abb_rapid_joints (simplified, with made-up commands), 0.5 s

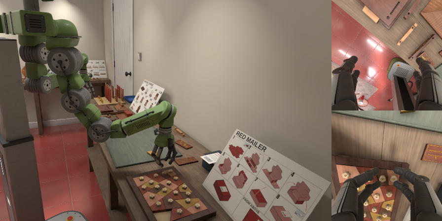R joints 44 10 14 91 114 154 81, 386 -494 75, 0 -1 -100, 98 -18 0, 31, tips 19 -24 147, 18 23 146, -18 23 146, -18 -23 146. L joints 35 -1 83 32 62 -150 137, 459 462 210, -1 0 -100, 34 -94 0, 126, tips 18 74 147, 18 -74 147, -18 -74 147, -18 74 147. Torso joints 746. Base. Camera -303 -1172 640, 68 67 -30, 71 -70 4
T_ROB_R: MoveAbsJ [44.0,10.5,14.0,91.0,114.1,154.4,80.5], v10, fine, tool0;
T_ROB_R: g_MoveTo 31.1;
T_ROB_R: Set_thumb [18.6,-23.7,146.6];
T_ROB_R: Set_index [18.4,23.3,146.4];
T_ROB_R: Set_middle [-18.4,23.3,146.3];
T_ROB_R: Set_ring [-18.4,-23.5,146.4];
T_ROB_L: MoveAbsJ [34.9,-1.5,82.6,32.4,62.0,-150.4,136.9], v10, fine, tool0;
T_ROB_L: g_MoveTo 126.1;
T_ROB_L: Set_thumb [18.4,74.0,146.6];
T_ROB_L: Set_index [18.4,-74.1,146.5];
T_ROB_L: Set_middle [-18.4,-74.1,146.5];
T_ROB_L: Set_ring [-18.4,74.1,146.5];
Set_torso [745.5];
Set_base [0.0,0.0,0.0];

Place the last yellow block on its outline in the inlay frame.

T_ROB_R: MoveAbsJ [24.7,10.5,10.5,94.2,114.8,154.0,96.8], v300, fine, tool0;
T_ROB_R: g_MoveTo 30.8;
T_ROB_R: Set_thumb [18.6,-23.8,146.6];
T_ROB_R: Set_index [18.4,23.5,146.3];
T_ROB_R: Set_middle [-18.4,23.4,146.3];
T_ROB_R: Set_ring [-18.4,-23.6,146.4];
T_ROB_L: MoveAbsJ [35.0,-1.5,82.7,32.4,62.1,-150.4,136.9], v10, fine, tool0;
Set_base [-0.1,-0.1,0.0];
